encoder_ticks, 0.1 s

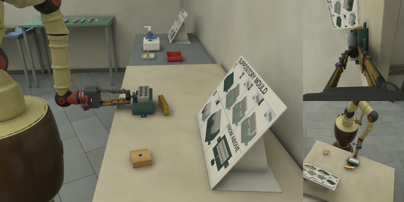R joints -46 19 74 93 -115 93 99, 498 123 936, 95 -32 0, 2 5 -100, 31. Torso joints 263. Base. Camera 280 -896 1426, 28 85 -45, 94 -33 -2
1527,2262,2890,3110,734,3104,3171,31,263,0,0,2048

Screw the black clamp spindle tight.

1529,2223,2942,3075,737,3092,3435,20,263,0,0,2048
